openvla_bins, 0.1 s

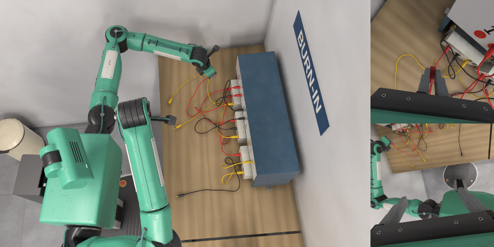R -121 2 1053, 6 13 99, 8 99 -14, 110. L 132 -246 1663, 35 27 90, 50 76 -42, 11. Base. Camera 1611, -8 -38 -92

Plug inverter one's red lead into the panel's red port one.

128 128 128 128 128 128 255 142 133 123 134 143 147 0 128 128 128
